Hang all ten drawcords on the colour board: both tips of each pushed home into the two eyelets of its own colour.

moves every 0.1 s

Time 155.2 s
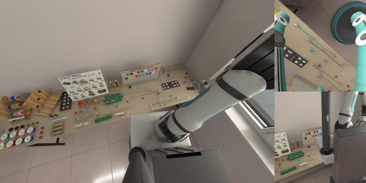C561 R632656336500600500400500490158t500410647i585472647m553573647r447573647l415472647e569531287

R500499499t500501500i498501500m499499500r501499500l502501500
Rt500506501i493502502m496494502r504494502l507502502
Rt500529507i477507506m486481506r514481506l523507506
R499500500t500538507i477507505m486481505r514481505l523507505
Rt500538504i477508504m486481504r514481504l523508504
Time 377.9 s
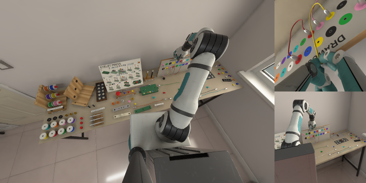C561 R597660435496595530486470594030t500528600i508499644m512516647r487517647l493499644e568556330

Rm493494496r506496498l519502487
Rm494496496
Ri487502493m494499497r507496497
R500500499
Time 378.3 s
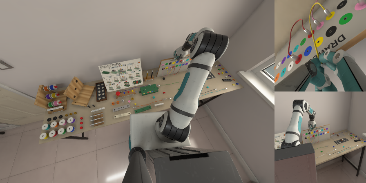C561 R598660435496595530486470594028t500528600i508499644m512513646r487516647l493499644e568556330

hold
R500499498
R501495496501500500500
R502490492503498501500
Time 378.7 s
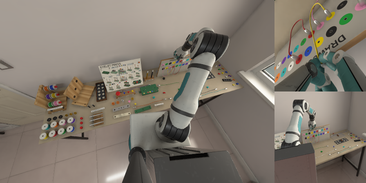C561 R598659435496595530486470594028t500528600i508499644m512514646r488516647l493499644e568556329

R505490481506495501500
R508495471508493501500
R509506469509492502500
R508518474509493503500
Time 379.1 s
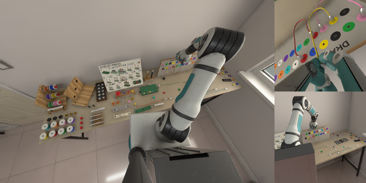C561 R601658425490591540478459589028t500528600i508499644m512514646r488516647l493499644e570548321

R504529486505495502500
R501534498
R498534503
R498528504
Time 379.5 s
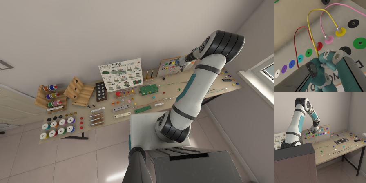C561 R601672423487589543475455586028t500528600i508499644m512514645r488516647l493499644e573553324

R497517506
R497508508
R497502506
hold
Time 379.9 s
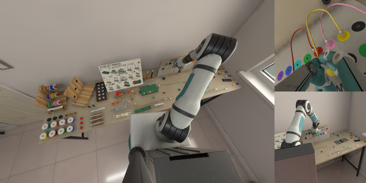C561 R600678426487589543475455586028t500528600i508499644m512514645r488516647l493499644e574557328

R500499499
hold
hold
hold
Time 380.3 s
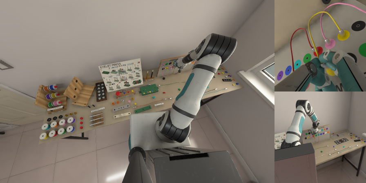C561 R600678426487589543475455586028t500528600i508499644m512514645r488516647l493499644e574557328

hold
hold
hold
hold
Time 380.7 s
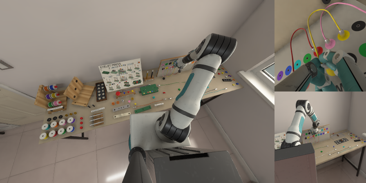C561 R600678426487589543475455586028t500528600i508499644m512514645r488516647l493499644e574557328

hold
hold
hold
R499499501503500500500
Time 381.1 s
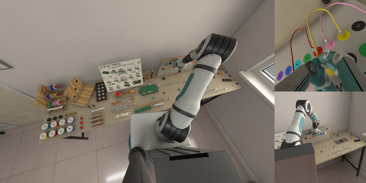C561 R600678426487589543475455586028t500528600i508499644m512514645r488516647l493499644e574557328

R498499504505500500500
R498499504
R498500503
R499499503
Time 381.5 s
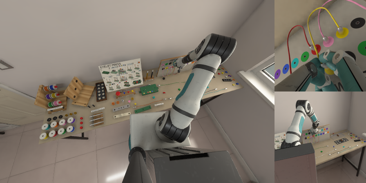C561 R600678428487587547476451584028t500528600i508499644m512514645r488516647l493499644e574557328

R499499502
R499499502
R498498502
R498497503
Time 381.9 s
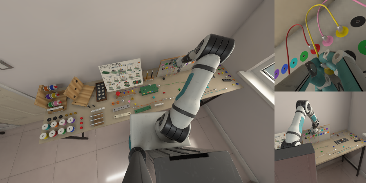C561 R599678429487587547475452584028t500528600i508498644m512513645r488516647l493498644e574558329

R498496504501500500500
R498497504503500501500
R498498504504500501500
R498498504504500501500
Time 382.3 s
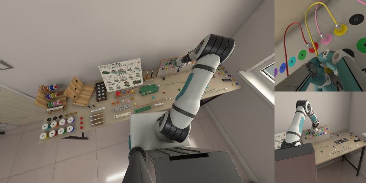C561 R599677431486586549476449583027t500528600i508497645m512513645r488514647l493497645e574558329

R498498504505500501500
hold
Rm501507503r500505500
Rm501511505r501508500
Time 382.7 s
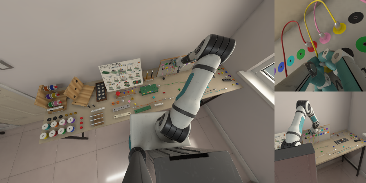C561 R599677431485584552476446581027t500528600i508496645m512513645r488514647l493496645e574558329

Rm501514506r501510500
Rm500511504r501508500
Rm499504501r501503500
Rm498498498r500498501
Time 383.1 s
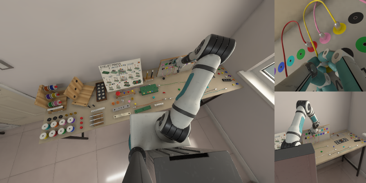C561 R599677431485584552476445580036t500528600i508496645m513522650r489521646l493496645e574558329

hold
Rm507503498r498503499
Rm511504499r498506498
Rm512504499r497509499
Rm509505498r496511499
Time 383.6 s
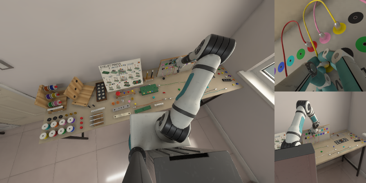C561 R599677431485584552476445580038t500528600i508496645m520521647r488521644l493496645e574558329

Rm503505499r496512502
Rm495505500r496513505
R499497504
hold
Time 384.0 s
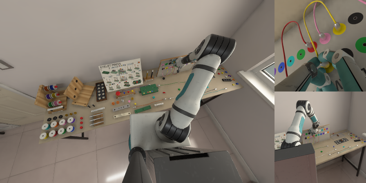C561 R599677431485584553477445580041t500528600i508497645m520523645r486523645l493497645e574558329

hold
hold
R499497507
R498497509
R497496511m495499503r502500501
